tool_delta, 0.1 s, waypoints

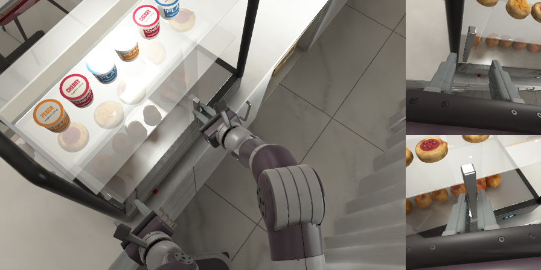R -8 861 377, -53 51 68, 75 -10 66, 16. L -169 799 88, -54 64 54, 68 -4 73, 52. Camera 2139, 0 94 34, 100 0 0

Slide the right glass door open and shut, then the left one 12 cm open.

R501495502501500500496 L499498501502500497500
